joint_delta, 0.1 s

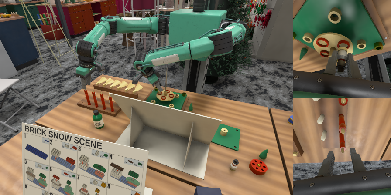R joints 98 35 -103 64 -95 88 -79, 763 -358 159, 8 -24 -97, 95 31 0, 36. L joints 97 0 -110 77 117 -98 -149, 512 -37 97, -37 33 -87, -66 -75 0, 21. Torso joints 527. Base. Camera 1243 337 606, -69 -44 -57, -52 85 -3

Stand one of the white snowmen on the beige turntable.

L498500499501496503501479 B500500500
